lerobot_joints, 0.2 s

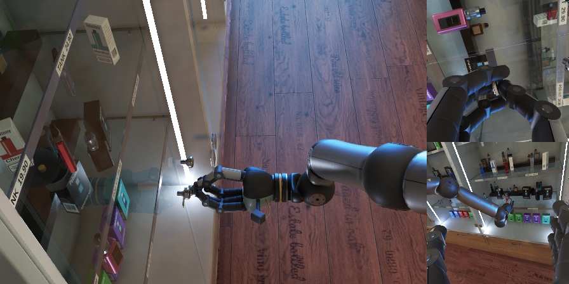R joints -21 48 42 136 -57 29 163, 416 -224 1205, 45 88 -15, 87 -47 -14, 126, tips 0 -75 145, 23 74 147, 0 74 147, -23 74 147. L joints 67 4 -134 41 -54 -76 -4, 749 310 903, 77 64 2, 17 -23 96, 5, tips 0 9 145, 23 4 141, 0 -14 148, -23 5 141. Torso joints 806. Camera 214 711 1820, 50 -42 -76, -73 -67 -11
{"right_j1.pos": -21.5, "right_j2.pos": 48.5, "right_j3.pos": 42.0, "right_j4.pos": 136.2, "right_j5.pos": -57.3, "right_j6.pos": 29.1, "right_j7.pos": 163.4, "right_grip.pos": 100, "right_thumb_x.pos": 0.0, "right_thumb_y.pos": -75.3, "right_thumb_z.pos": 145.1, "right_index_x.pos": 23.0, "right_index_y.pos": 73.6, "right_index_z.pos": 146.7, "right_middle_x.pos": 0.0, "right_middle_y.pos": 73.6, "right_middle_z.pos": 146.7, "right_ring_x.pos": -23.0, "right_ring_y.pos": 73.6, "right_ring_z.pos": 146.7, "left_j1.pos": 67.5, "left_j2.pos": 3.6, "left_j3.pos": -134.4, "left_j4.pos": 40.7, "left_j5.pos": -54.0, "left_j6.pos": -76.2, "left_j7.pos": -4.4, "left_grip.pos": 4, "left_thumb_x.pos": 0.0, "left_thumb_y.pos": 8.9, "left_thumb_z.pos": 144.7, "left_index_x.pos": 23.0, "left_index_y.pos": 3.8, "left_index_z.pos": 141.0, "left_middle_x.pos": 0.0, "left_middle_y.pos": -13.7, "left_middle_z.pos": 147.5, "left_ring_x.pos": -23.0, "left_ring_y.pos": 4.6, "left_ring_z.pos": 140.9, "t1.pos": 806.1}

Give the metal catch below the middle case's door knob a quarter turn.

{"right_j1.pos": -21.5, "right_j2.pos": 48.5, "right_j3.pos": 42.0, "right_j4.pos": 136.2, "right_j5.pos": -57.4, "right_j6.pos": 29.1, "right_j7.pos": 163.4, "right_grip.pos": 100, "right_thumb_x.pos": 0.0, "right_thumb_y.pos": -75.3, "right_thumb_z.pos": 145.1, "right_index_x.pos": 23.0, "right_index_y.pos": 73.6, "right_index_z.pos": 146.8, "right_middle_x.pos": 0.0, "right_middle_y.pos": 73.6, "right_middle_z.pos": 146.8, "right_ring_x.pos": -23.0, "right_ring_y.pos": 73.6, "right_ring_z.pos": 146.8, "left_j1.pos": 67.3, "left_j2.pos": 3.8, "left_j3.pos": -132.8, "left_j4.pos": 41.9, "left_j5.pos": -56.0, "left_j6.pos": -78.1, "left_j7.pos": -3.4, "left_grip.pos": 5, "left_thumb_x.pos": 0.0, "left_thumb_y.pos": 8.5, "left_thumb_z.pos": 143.6, "left_index_x.pos": 23.0, "left_index_y.pos": 0.9, "left_index_z.pos": 142.0, "left_middle_x.pos": 0.0, "left_middle_y.pos": -15.7, "left_middle_z.pos": 147.5, "left_ring_x.pos": -23.0, "left_ring_y.pos": 1.6, "left_ring_z.pos": 141.8, "t1.pos": 806.1}
